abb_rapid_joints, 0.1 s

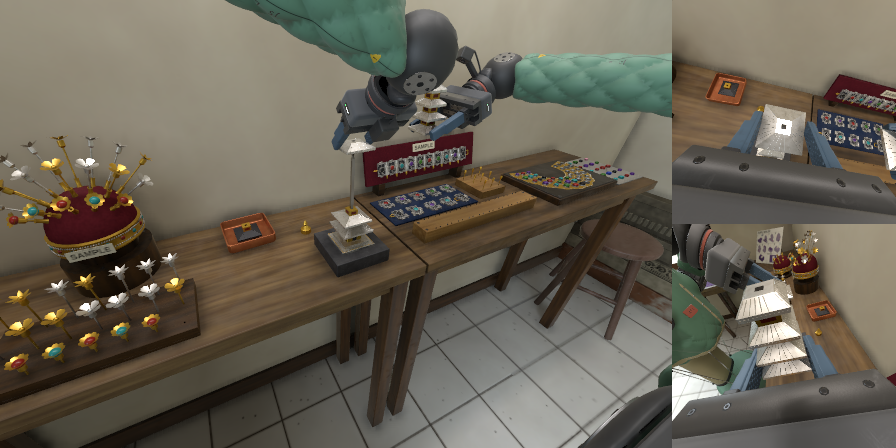R joints -4 107 7 105 -9 75 -85, 614 -468 1066, -1 91 -42, 100 1 0, 53. L joints 137 -4 -105 105 -93 76 110, 612 -300 1068, 72 1 -69, 1 -100 0, 59. Torso joints 459. Camera 139 -45 1237, 76 -35 -55, -42 -91 0
T_ROB_R: MoveAbsJ [-4.4,107.0,7.3,105.1,-8.6,74.5,-85.3], vmax, fine, tool0;
T_ROB_R: g_MoveTo 53.2;
T_ROB_L: MoveAbsJ [137.1,-3.6,-105.2,105.0,-93.2,75.5,109.6], vmax, fine, tool0;
T_ROB_L: g_MoveTo 58.9;
Set_torso [458.7];

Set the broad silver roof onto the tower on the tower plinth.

T_ROB_R: g_MoveTo 43.4;
T_ROB_L: MoveAbsJ [137.0,-3.7,-105.4,105.2,-93.5,75.4,109.9], vmax, fine, tool0;
T_ROB_L: g_MoveTo 49.1;
